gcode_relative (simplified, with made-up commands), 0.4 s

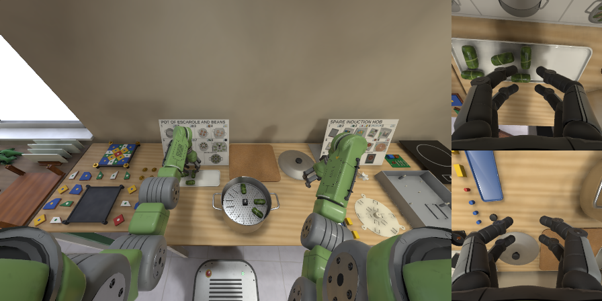R 456 -412 202, 0 0 -100, 0 100 0, 43, tips 18 -30 146, 18 30 146, -18 30 146, -18 -30 146. L 597 198 95, -8 -1 -100, 4 -100 1, 30, tips 18 23 147, 18 -23 147, -18 -22 146, -18 23 147. Base. Head 0 49. Camera 113 0 827, 65 0 -76, 0 -100 0

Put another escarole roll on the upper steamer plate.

T1 G91 G1 X-0.3 Y0.0 Z0.1 A0.0 B0.0 C0.0 S43.6
T2 G91 G1 X2.2 Y3.2 Z-1.7 A0.0 B0.0 C-0.4 S30.1
